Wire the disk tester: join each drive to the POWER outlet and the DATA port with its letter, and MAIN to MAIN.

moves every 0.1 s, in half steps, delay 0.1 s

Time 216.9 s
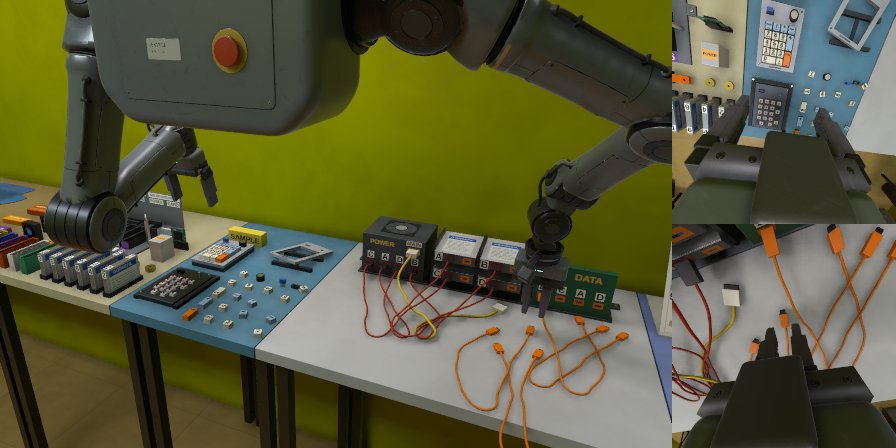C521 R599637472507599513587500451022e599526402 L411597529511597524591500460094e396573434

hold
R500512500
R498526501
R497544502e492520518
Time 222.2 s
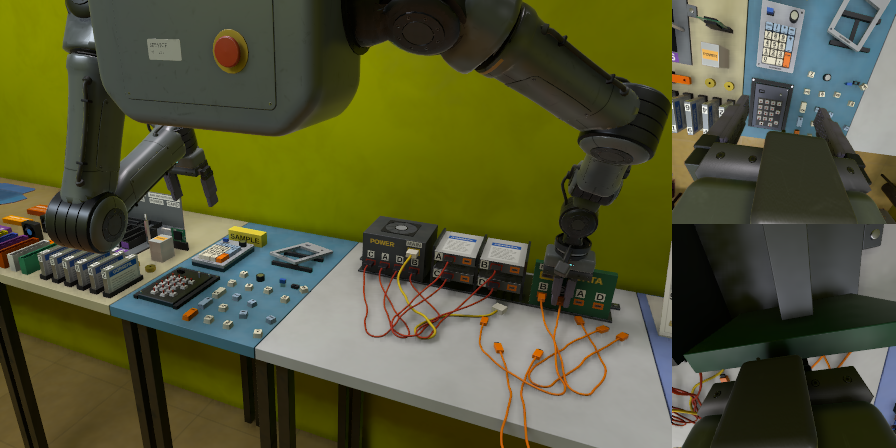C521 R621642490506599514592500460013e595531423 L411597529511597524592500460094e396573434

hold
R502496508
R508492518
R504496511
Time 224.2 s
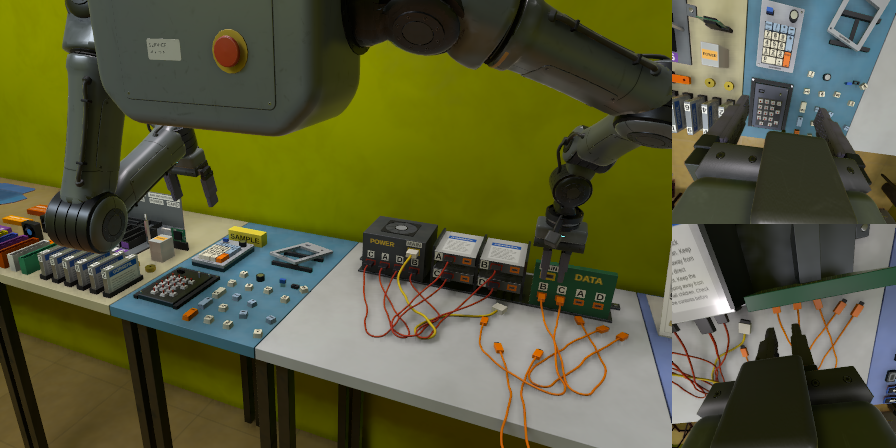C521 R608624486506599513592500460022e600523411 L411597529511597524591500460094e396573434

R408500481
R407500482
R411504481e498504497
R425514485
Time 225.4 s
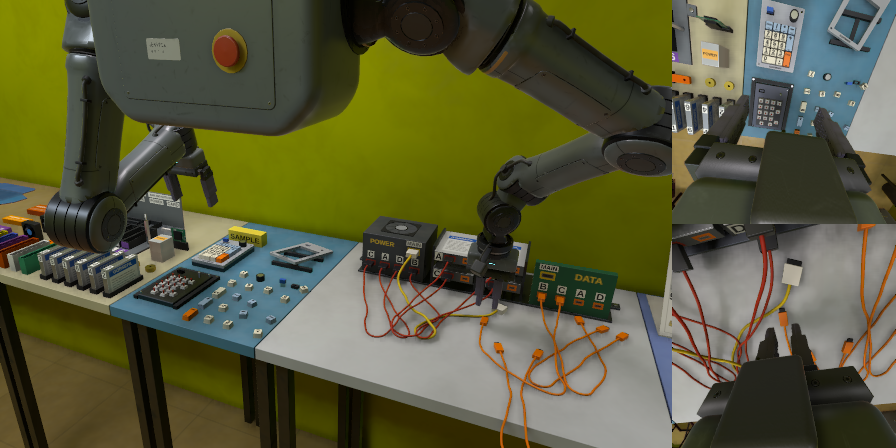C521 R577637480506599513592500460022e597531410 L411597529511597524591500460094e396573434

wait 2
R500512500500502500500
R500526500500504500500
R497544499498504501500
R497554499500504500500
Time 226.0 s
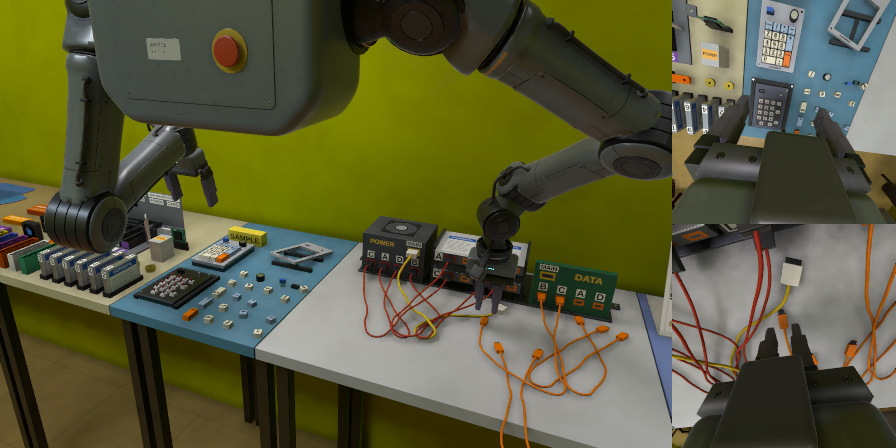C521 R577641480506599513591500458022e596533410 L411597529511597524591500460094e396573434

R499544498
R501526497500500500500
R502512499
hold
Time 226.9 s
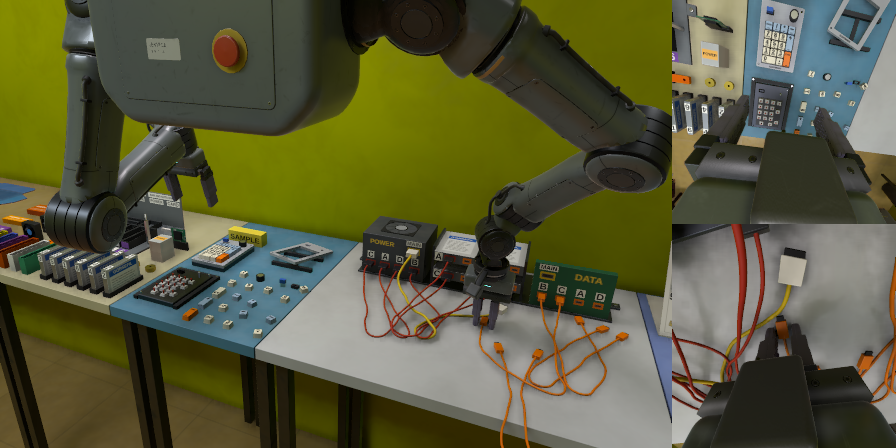C521 R577650480506599512590500457022e593538412 L411597529511597524591500460094e396573434

hold
hold
hold
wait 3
R500488500
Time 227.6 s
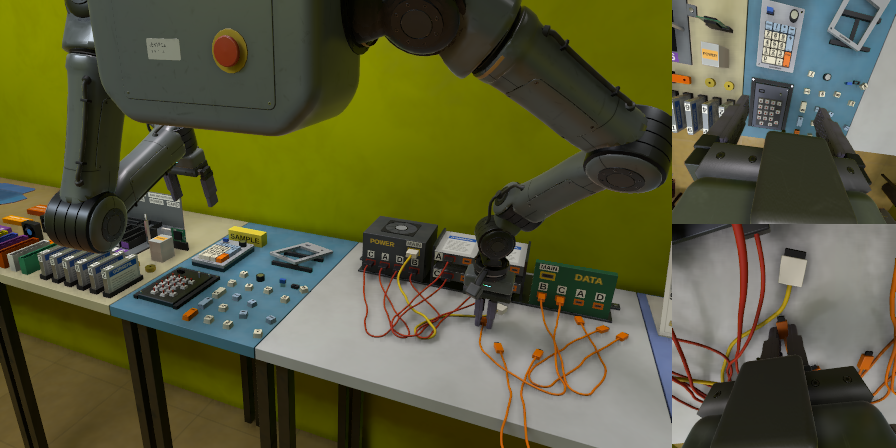C521 R577650480506599512590500457013e593538412 L411597529511597524591500460094e396573434

R500472500
R500450504e516474496
R499432507e520466498
R497422511
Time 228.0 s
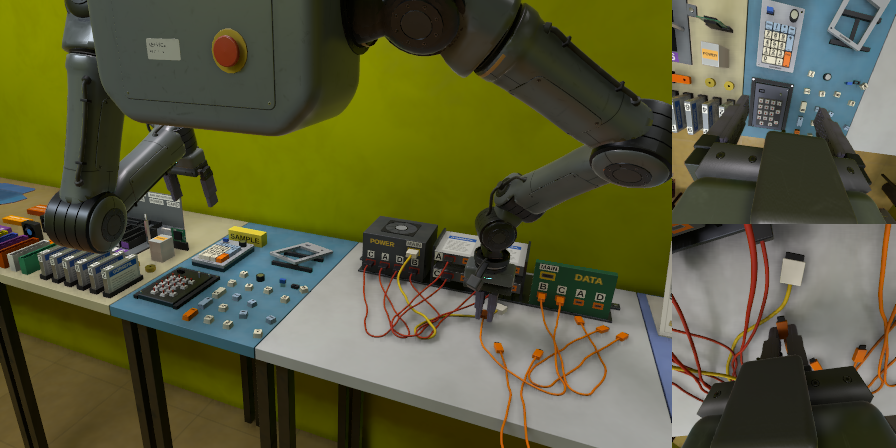C521 R576643480506599513590500457013e595535411 L411597529511597524591500460094e396573434

R494424517
R490440531500498500500
R486460547
R477482564498498501500
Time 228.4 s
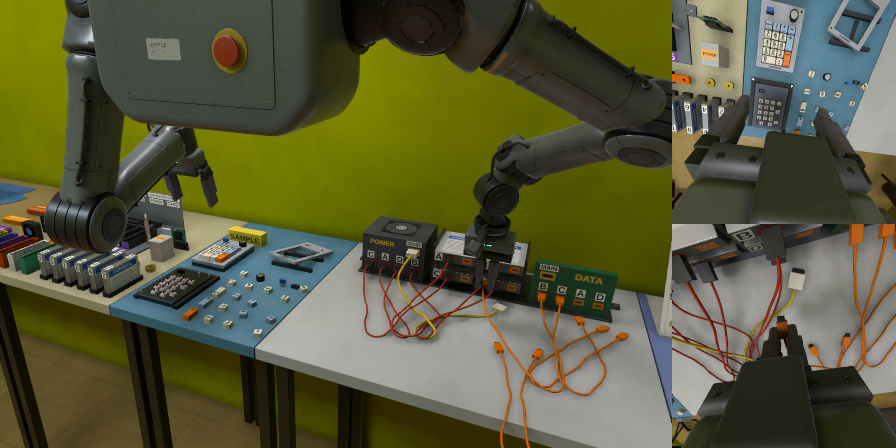C521 R575627485506599513591500458013e598529412 L411597529511597524591500460094e396573434

R474496575498496501500
R477502568
R483510551
R491528528
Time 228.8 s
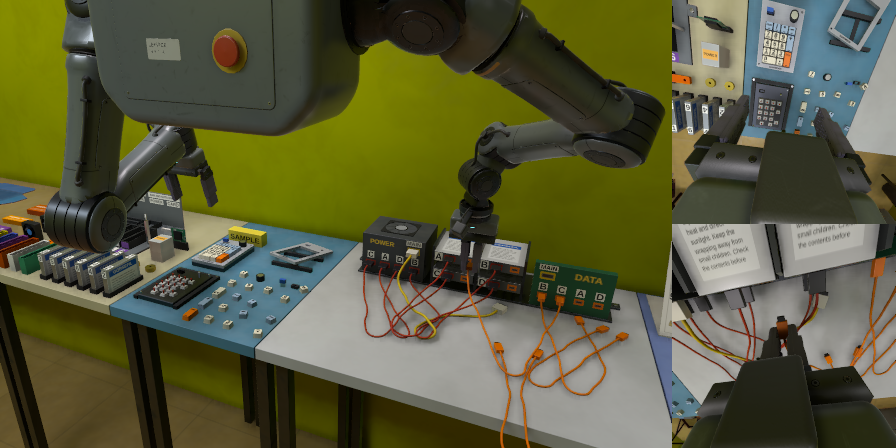C521 R570625499505599512591500460013e593533426 L411597529510597524591500460094e395573434

R496546514502498499500
R499556507
R502556503
R503542505
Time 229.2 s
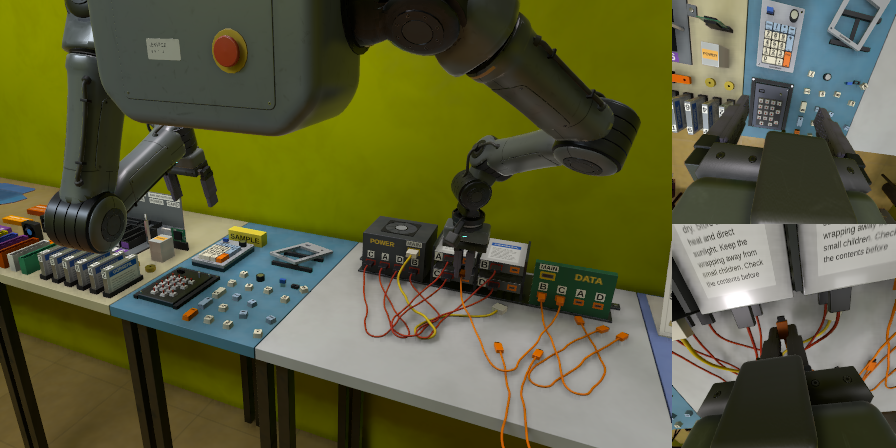C521 R569634504505599513592500460013e589538430 L411597529510597524591500460094e395573434

R505526509e492504514
R507512512
R506502515
R503498510
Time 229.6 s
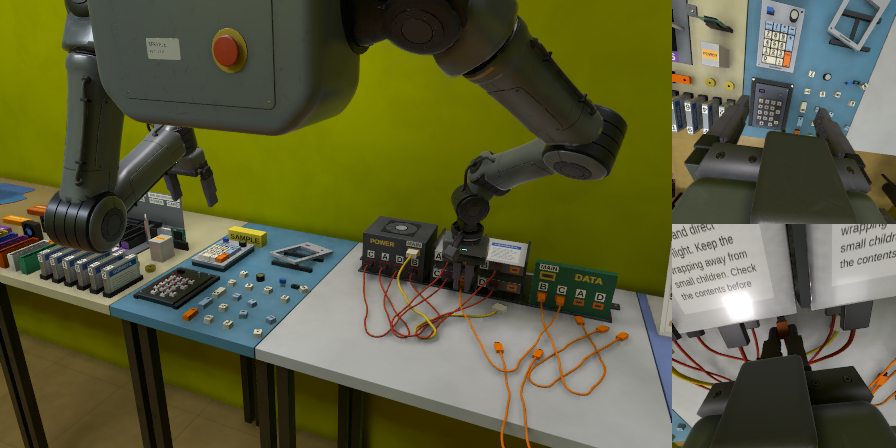C521 R570641506506599513592500460013e587540433 L411597529511597524591500460094e396573434

hold
hold
R500500500
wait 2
R503500505
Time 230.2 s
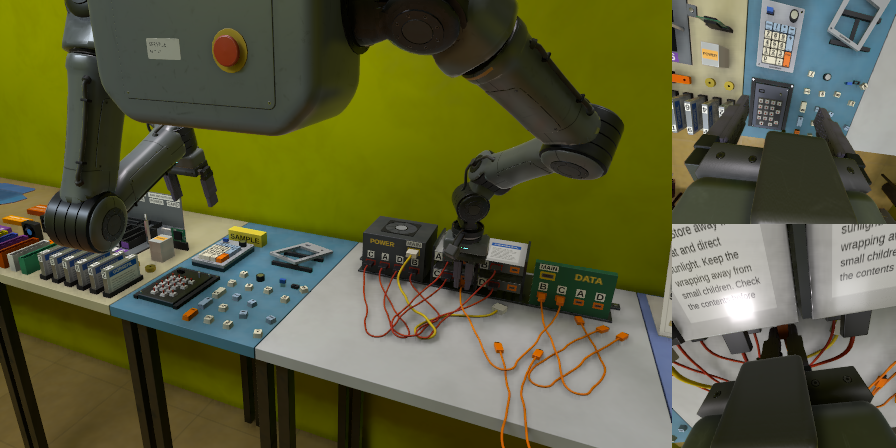C521 R570641507506599513592500460013e587540434 L411597529511597524591500460094e396573434

R504500511
R505498518
R510496522502502499500
R512492530506502499500
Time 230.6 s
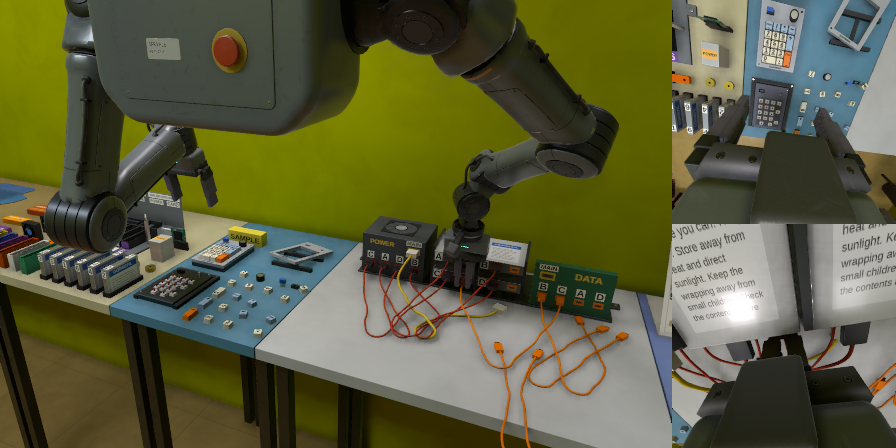C521 R571641509505599512592500460013e586540436 L411597529510597524591500460094e396573434

R517488538508500498500
R521486545509500495500
R520484546510502494500
R521484548
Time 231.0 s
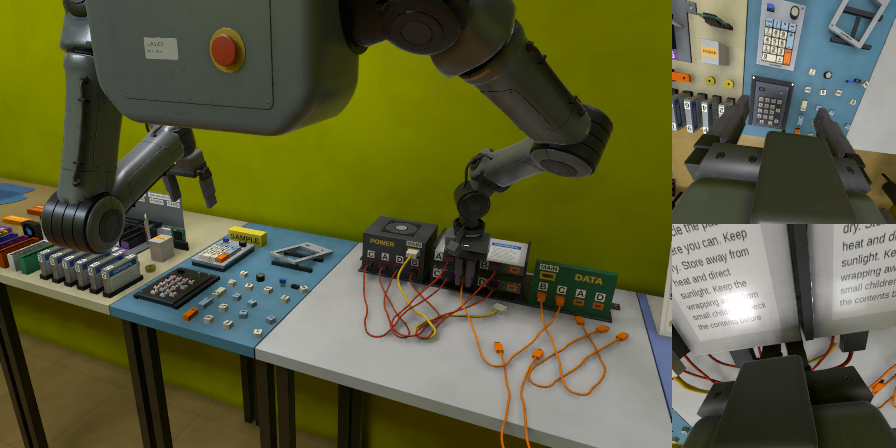C521 R572641511506599512592500461013e585540438 L411598527510597523591500459094e396573434

R520484544510502497500
R509492520506502499500
R498500497504502500500
R495502491
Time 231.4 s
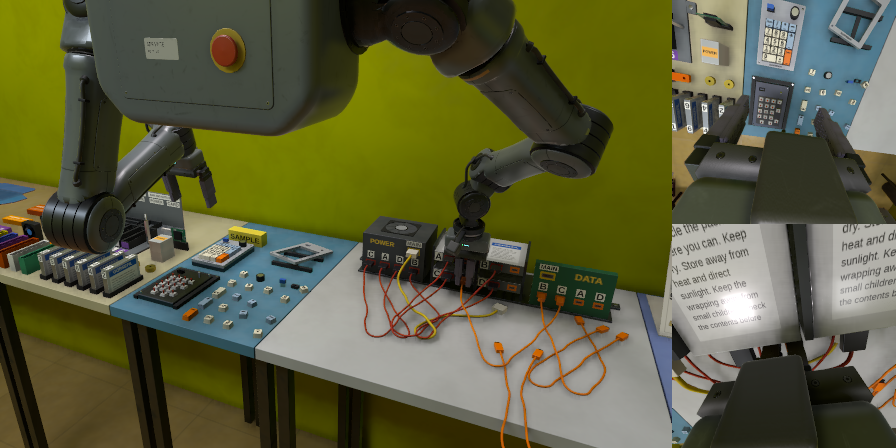C521 R572641511505599512592500460013e585540438 L411597528510597523591500460094e396573434

R495502491500500500500
hold
hold
R502496508
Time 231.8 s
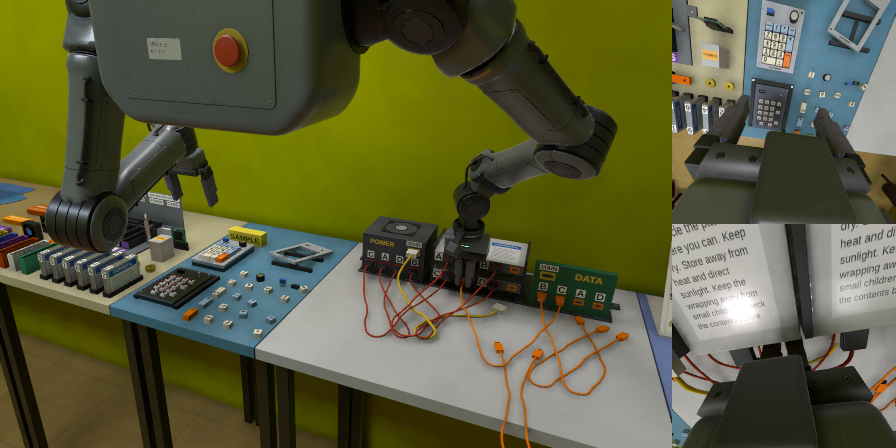C521 R572641511506599513591500460013e585540436 L411597529511597524591500460094e396573434

R507492517
R504496511
R501498502503500498510
R499500498503500498507
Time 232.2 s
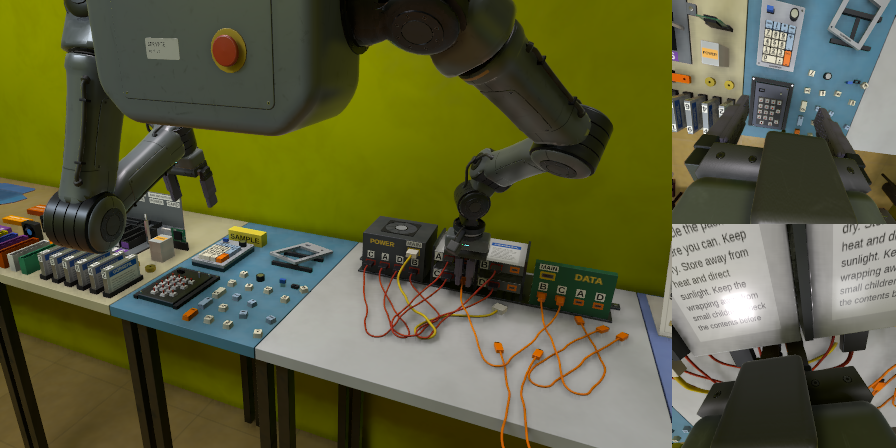C521 R572641511505599512592500460013e585540437 L411597528510597523591500459094e396573434

hold
hold
hold
hold
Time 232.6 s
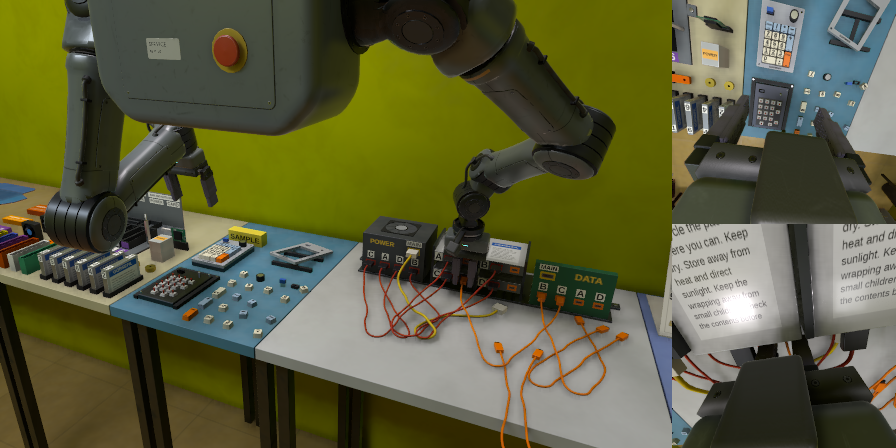C521 R572641511506599513592500460020e585540436 L411597529511597524591500460094e396573434

R499498498
R500488496
R501474493500502500500e515486494
R506450490500504500500e523476487
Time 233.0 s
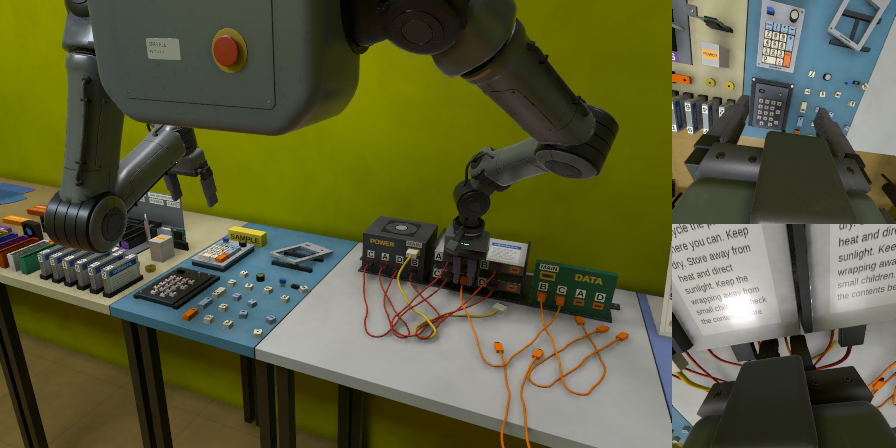C521 R572638510506599513591500460020e587539435 L411597529511597524591500460094e396573434

R512434484500506500500e526472481
R522440478500510500500
R532456471498516501515
R545476458498522501500
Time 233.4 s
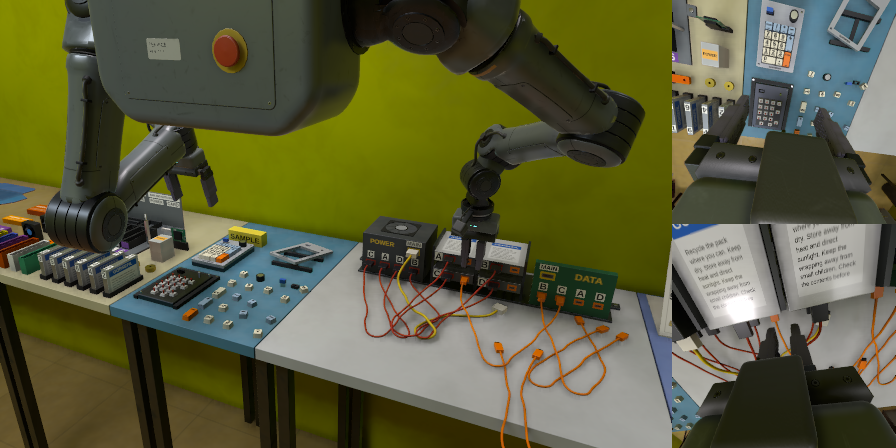C521 R575626506507599513589500454020e591534431 L411597529511597524591500460094e396573434

R557494447500526500500
R556508445500526500500
R548520454500524500500
R535540469500518500500
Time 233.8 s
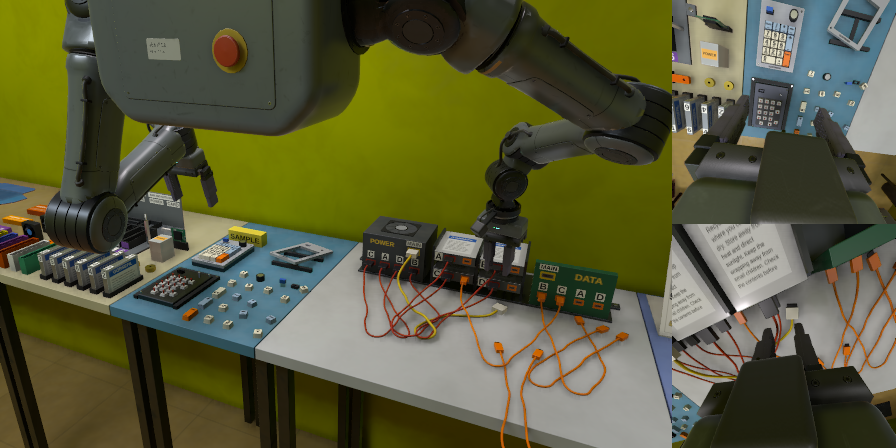C521 R588626494509599511577500436035e596531419 L411597529511597524591500460094e396573434

R524556477500512500500
R513548486500508500500
R508532493
R503516498
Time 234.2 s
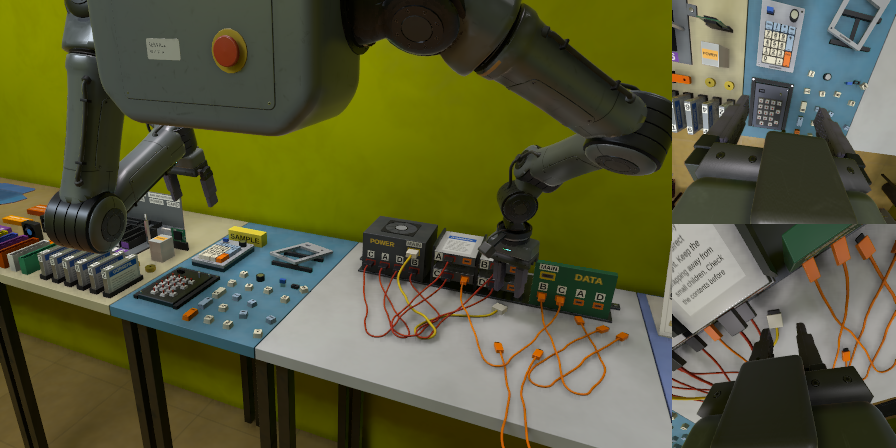C521 R592636490510599510573500431035e595533417 L411597529510597524591500460094e396573434

hold
R500500500
hold
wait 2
R496500500500504500480
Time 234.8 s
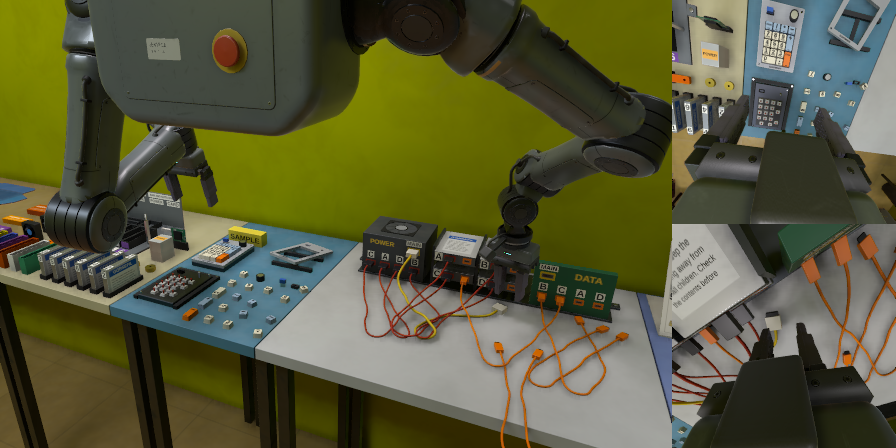C521 R592637490510599510573500431035e594534417 L411597529511597524591500460094e396573434

R490502499500508500500
R483506498500514500500
R478506498500520500500e497506506
R476506498500522500500
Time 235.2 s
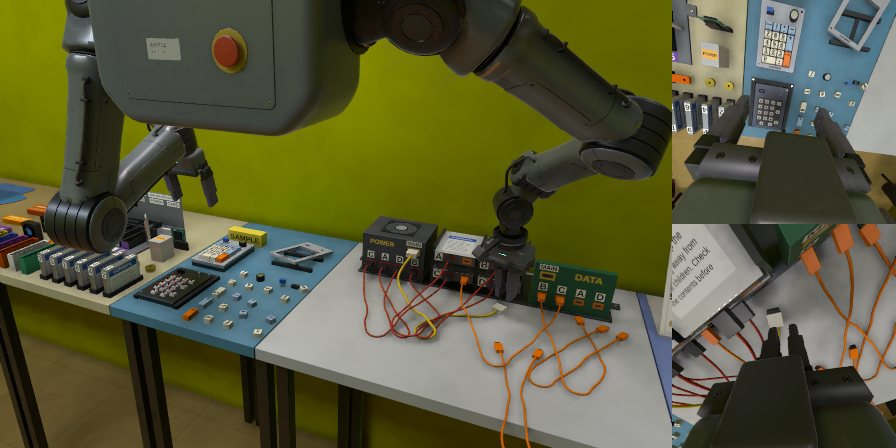C521 R589638490511599509565500424015e594535418 L411597529511597524591500460094e395573434

R477508499500520500500
R478514498500516500500
R485522497500512500500
R492534498500508500500
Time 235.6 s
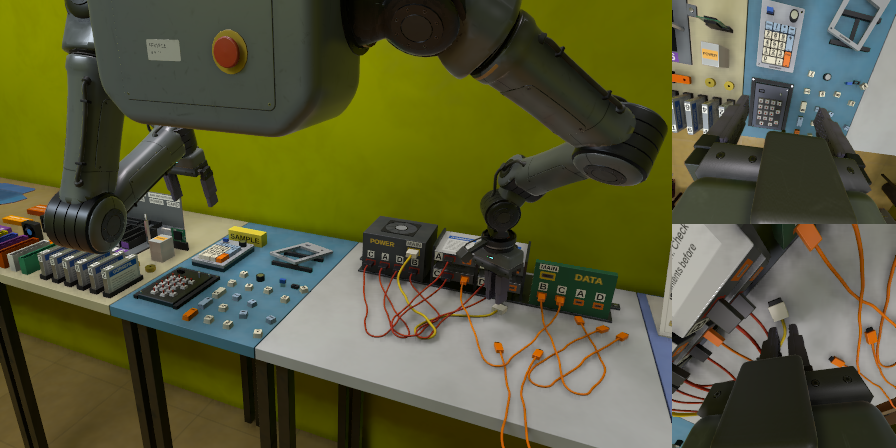C521 R584641489512599508555500416015e592538419 L411597529511597524591500460094e395573434

R497542499
R500538500
R500526500
R500512500
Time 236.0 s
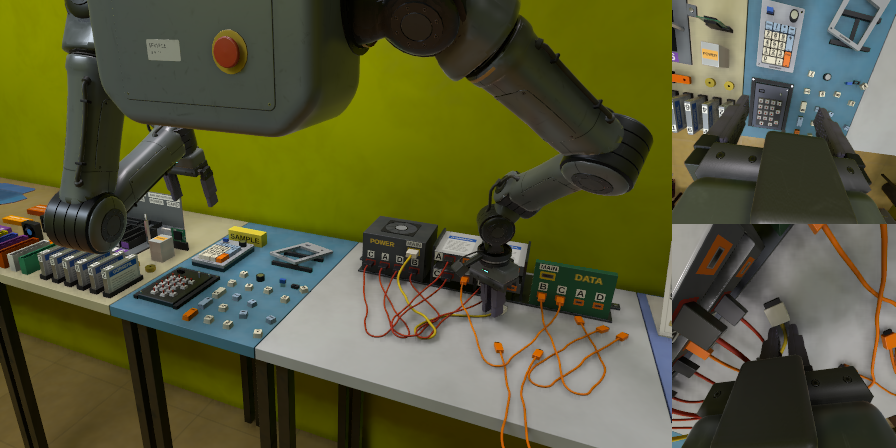C521 R584649489512599507553500415015e589541420 L411597529510597524591500460094e395573434

hold
hold
R500500500500500500485
hold
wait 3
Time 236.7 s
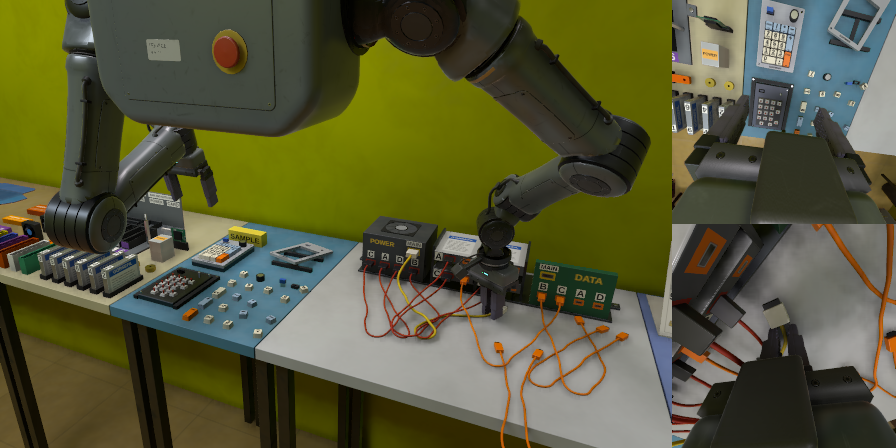C521 R584649489512599507553500415009e589542421 L411597529511597524591500460094e395573434

hold
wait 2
R503500498500496500500
R508498493500492500500
R515498487500486500500
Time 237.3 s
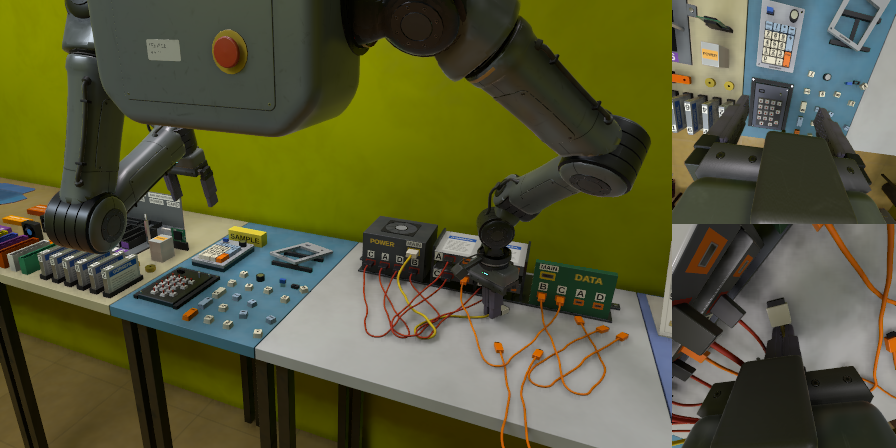C521 R584649489512599508555500417005e589541420 L411597529511597524591500460094e395573434

R523498480500480500500
R525500479500476500500
R523502480500476500500
R515502487500482500500
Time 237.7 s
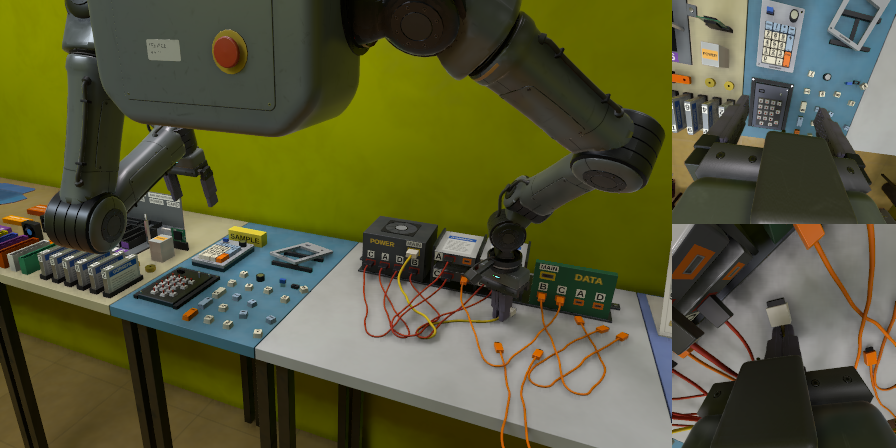C521 R588649485511599509566500425005e592539417 L411597529511597524591500460094e395573434

R510500490500490500531
hold
hold
hold
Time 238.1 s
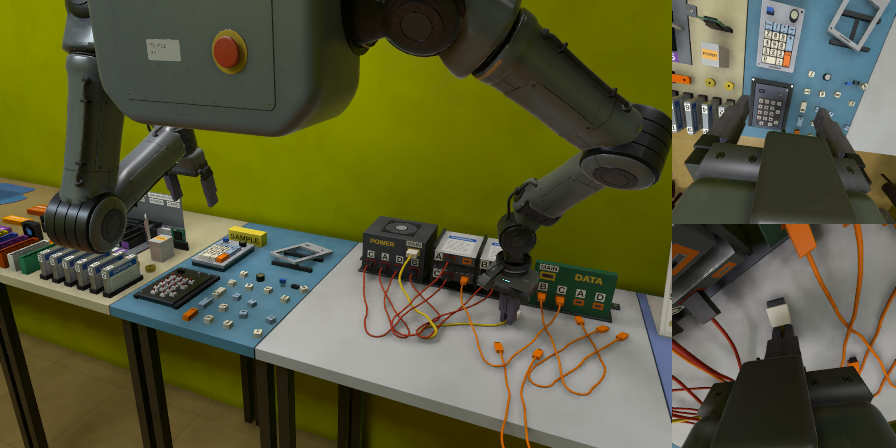C521 R591649483510599510572500431005e593538415 L411597529511597524591500460094e395573434

hold
hold
hold
hold
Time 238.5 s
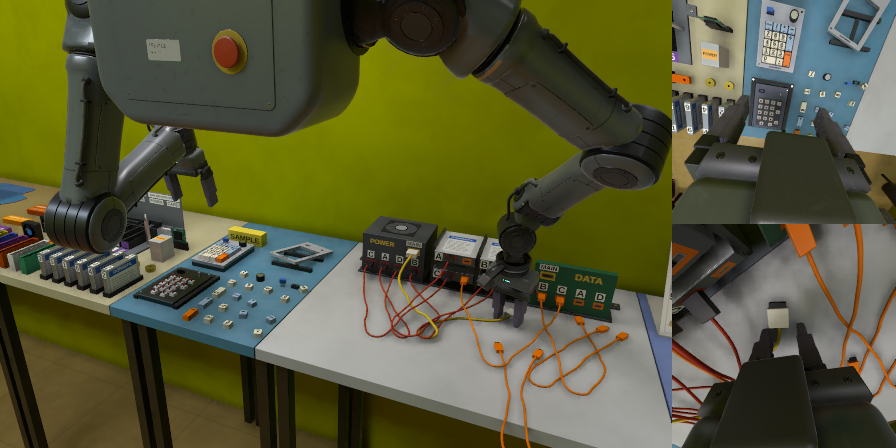C521 R591649483510599510572500431036e593538415 L411597529511597524591500460094e395573434

hold
R500488500
R500474500
R503458501500498500500
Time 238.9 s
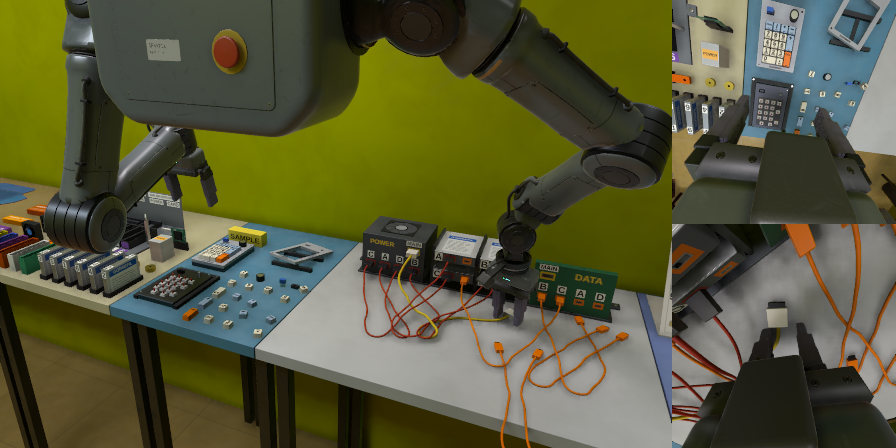C521 R591647483510599510572500431036e593537414 L411597529510597524591500460094e395573434

R502452503e516472496
R505462509500492500500
R508476514500486500500
R511488515498480501500
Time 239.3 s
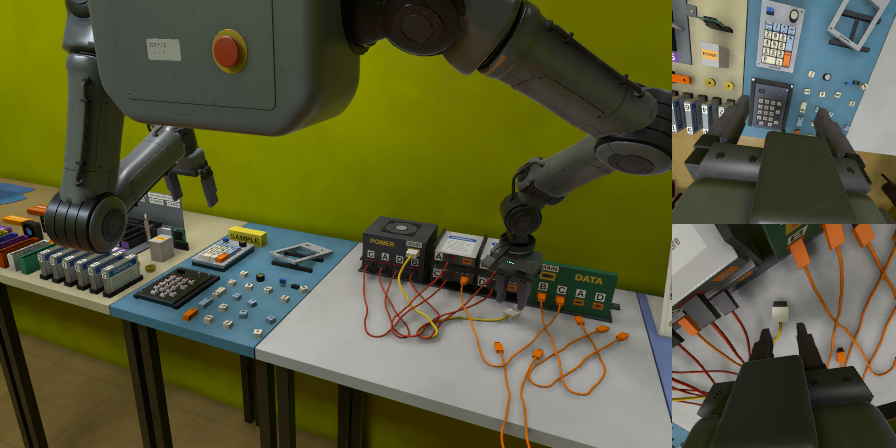C521 R592638485509599511576500436036e596532414 L411597529511597524591500460094e396573434

R514492517500476500500
R512496516500480500500
R508498509500488500500
R503498505
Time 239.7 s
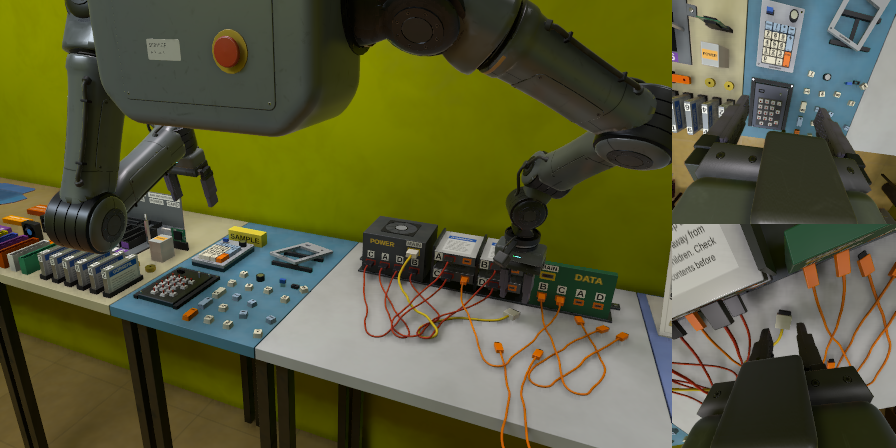C521 R594637488507599512585500447036e596531416 L411597529511597524591500460094e395573434

hold
hold
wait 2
R497504499500504500500
R497506499500510500500
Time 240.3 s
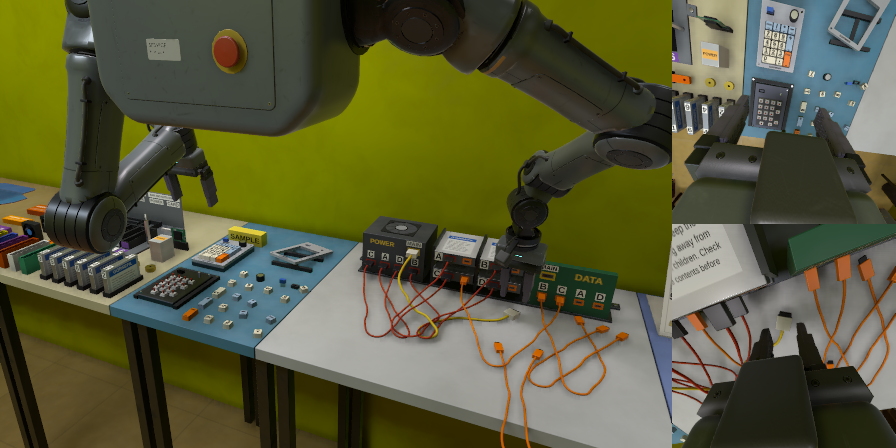C521 R594637488508599512584500446036e596531416 L411597529511597524591500460094e395573434

R497510499500516500500
R497514499500524500500
R497514499500528500500
R497514499500528500500
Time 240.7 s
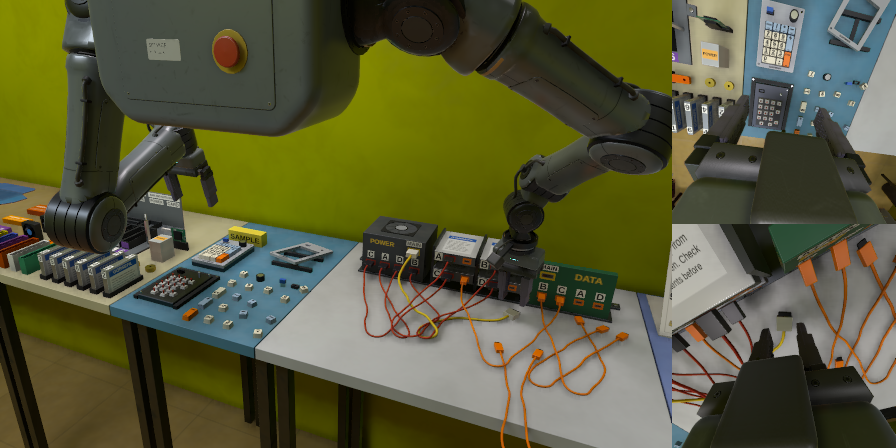C521 R594640488509599510574500433036e595534417 L411597529511597524591500460094e395573434

R497516499500526500500
R496516498500520500500
R499524498500512500500
R500534500500506500500
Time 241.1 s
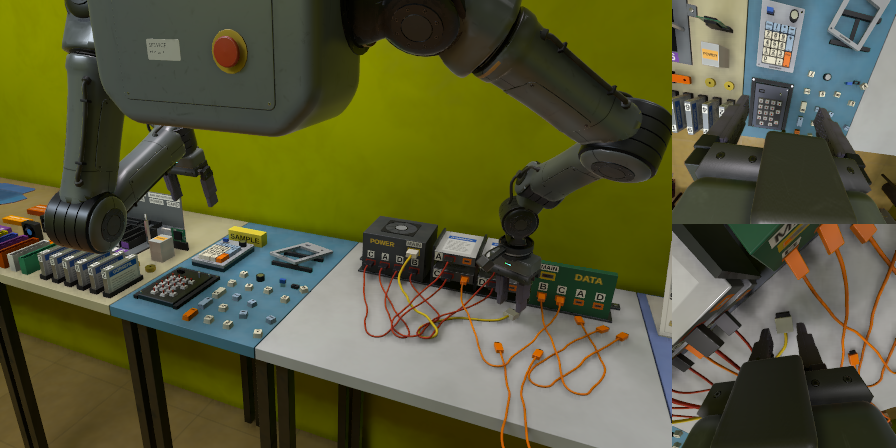C521 R593644488511599509563500422036e593537418 L411597529511597524591500460094e395573434

R498532501
R500524500
R502512499
hold
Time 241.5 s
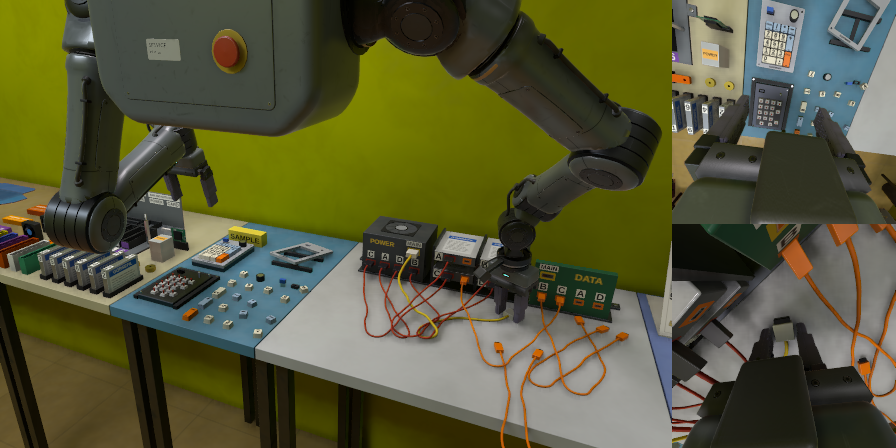C521 R593649488511599508562500422036e591539419 L411597529510597524591500460094e395573434

R500500500500502500500
R500500500500502500464
hold
hold
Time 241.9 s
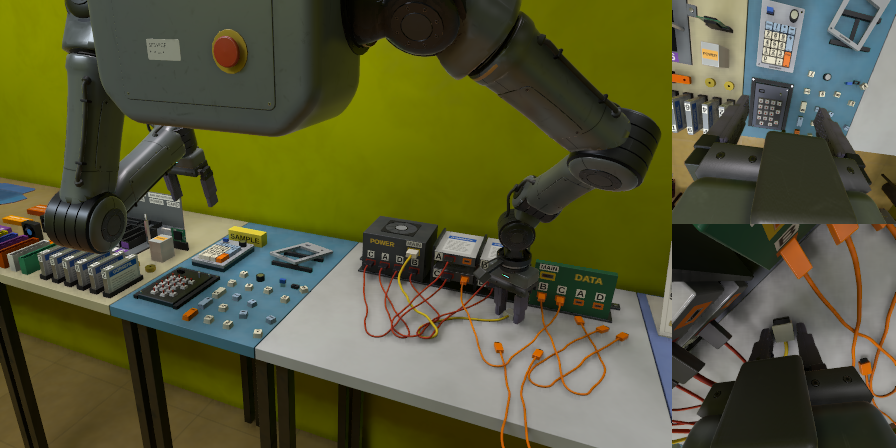C521 R593650488511599508562500421036e591539419 L411597529511597524591500460094e395573434

hold
hold
hold
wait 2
R500488500
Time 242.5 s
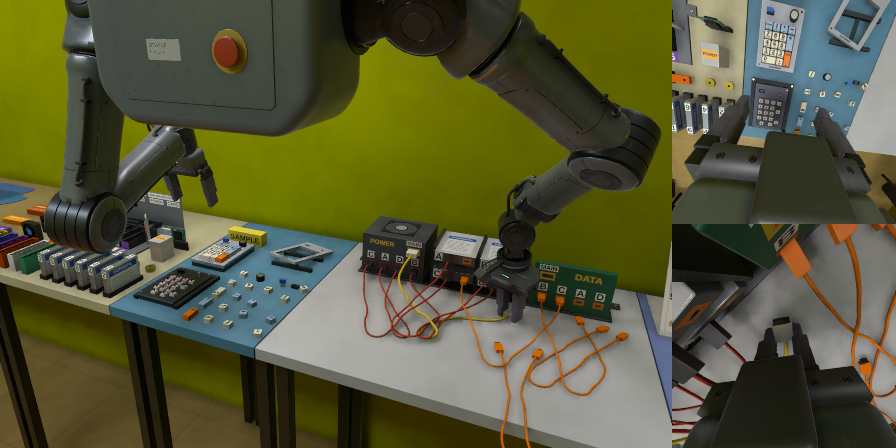C521 R593650488511599508562500421025e591539419 L411597529511597524591500460094e395573434

R500470500500498500500
R507444501500494500500e521468488
R513426502500492500500e525460488
R514428501500490500500e523462487
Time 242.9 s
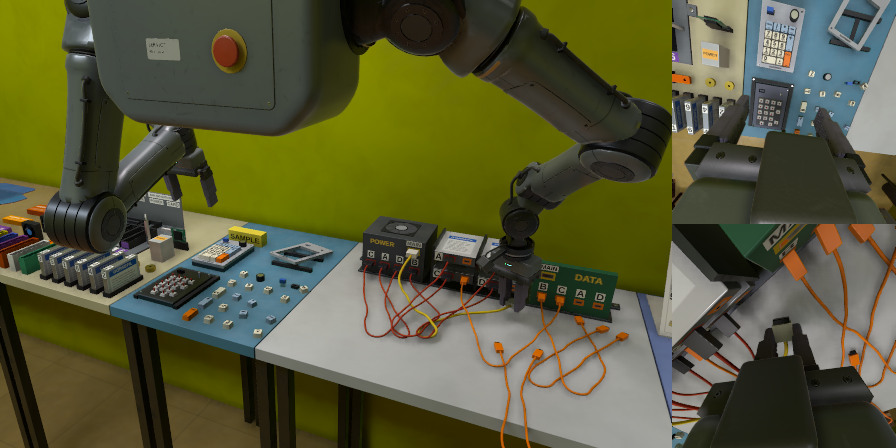C521 R594640488511599509564500423025e594536417 L411597529511597524591500460094e396573434

R516442500500486500500
R523462501500478500500
R529480502498472501500
R531492503498468501500
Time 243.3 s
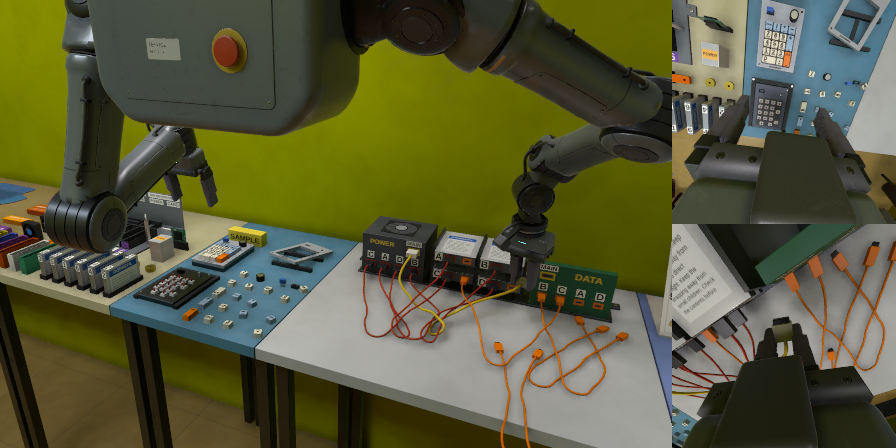C521 R598629488509599510574500433025e598528414 L411597529511597524591500460094e396573434

R536498503500466500500
R535500501502468499500
R531500501502472499500
R527502503500480500500
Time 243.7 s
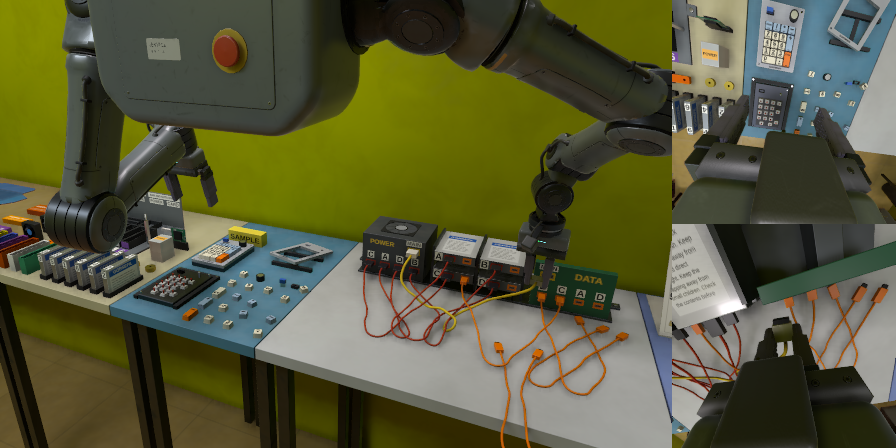C521 R606629488506599512588500453025e599526414 L411597529511597524591500460094e396573434

R524504502500488500500
R520504507
R517504509
R509502508
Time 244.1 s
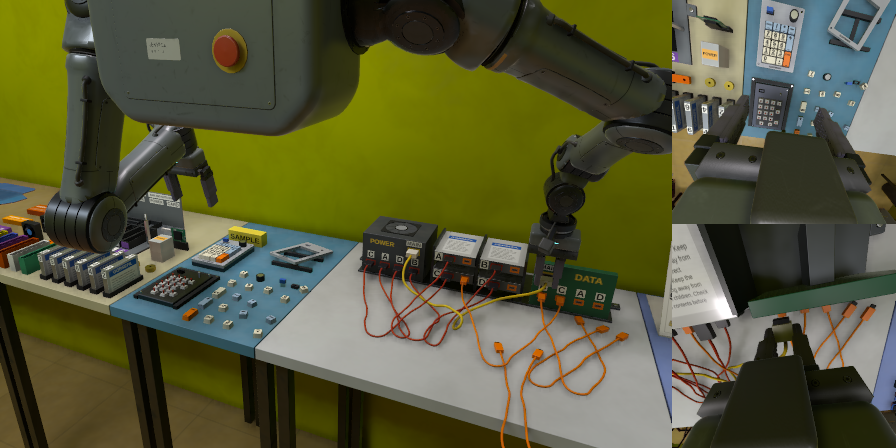C521 R611630489505599513592500460025e599526415 L411597529511597524591500460094e396573434

hold
hold
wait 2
R503500505
R507500512
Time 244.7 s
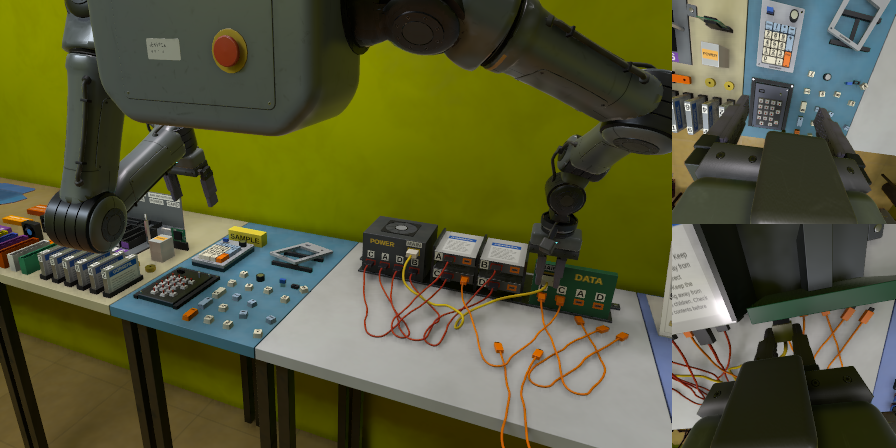C521 R612630490506599513592500460025e598526417 L411597529511597524591500460094e396573434

R508498518
R510496522502500499500
R513492532505500497500
R519490542507500496500
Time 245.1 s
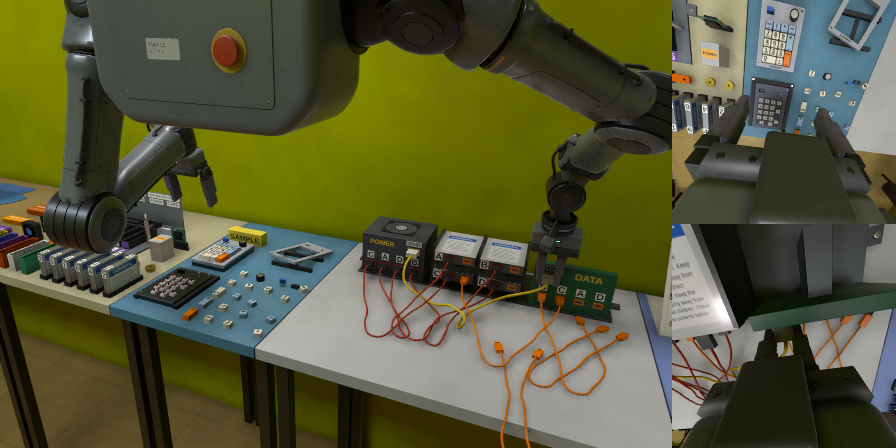C521 R613630492505599512592500460025e598527419 L411597528510597523591500460094e396573434

R522486552511500496500
R526484559
R524484551
R522484547
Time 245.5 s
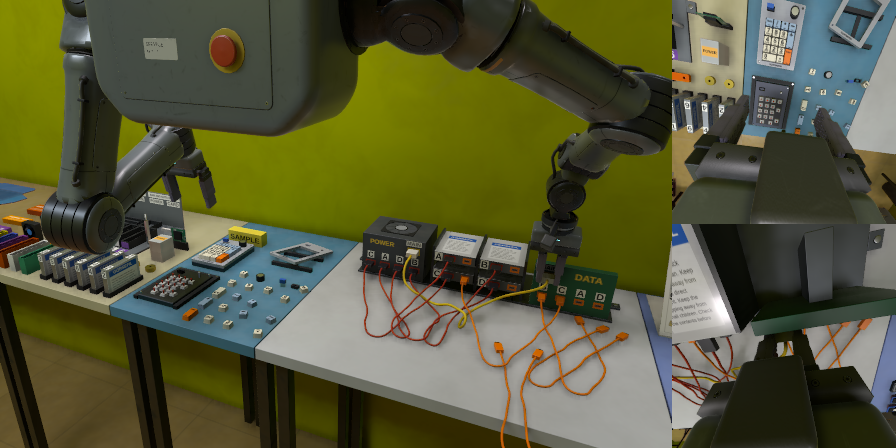C521 R613630493505599511592500461025e597527422 L410598527510597523591500459094e396573434

R511492524509502495500
R502500499505502497500
R499502494
R498502497502502499500
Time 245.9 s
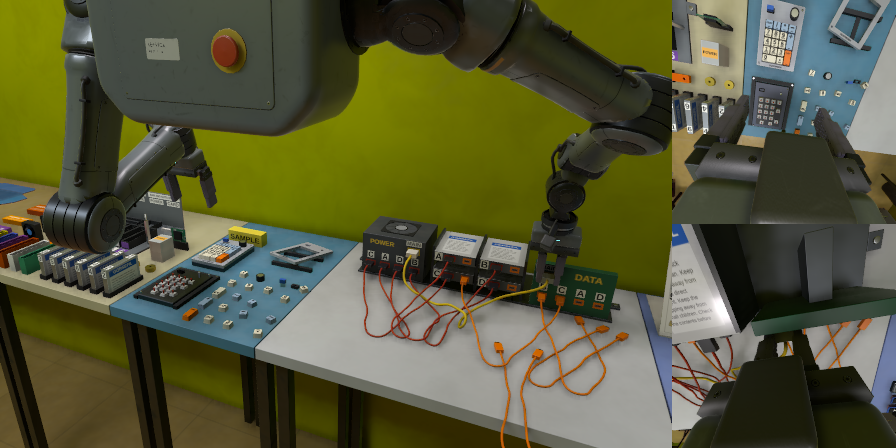C521 R613630493505599512592500461025e598527420 L411597529511597524591500460094e396573434

hold
R498500497
hold
R499500498
R504496511
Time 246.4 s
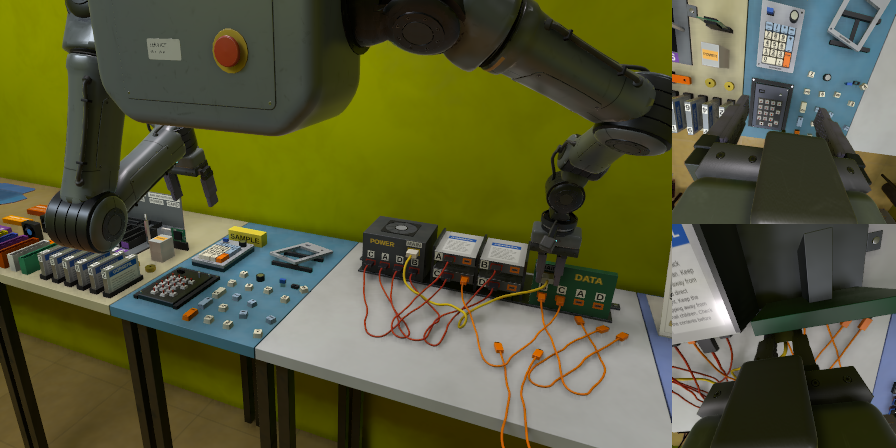C521 R613630493506599513592500460025e598527419 L411597529511597524591500460094e396573434

R509494520
R508496514
R502498503503500498510
R501500502
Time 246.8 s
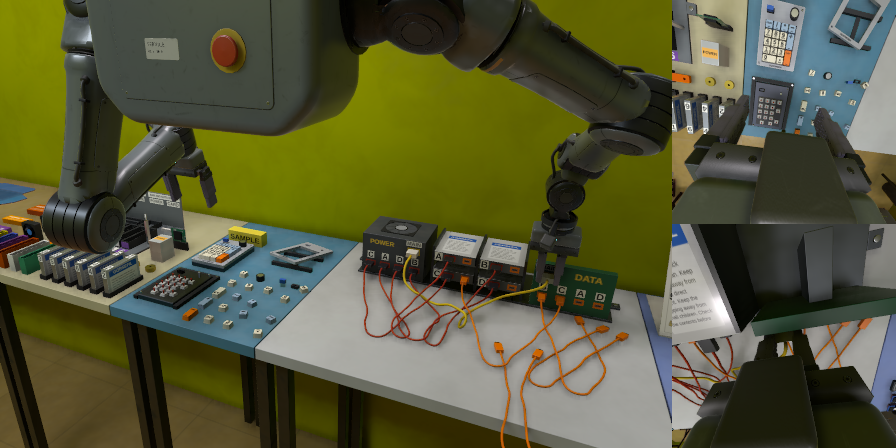C521 R613630493505599511592500460025e597527421 L411597528510597523591500459094e396573434

hold
hold
R502498499
R499490494
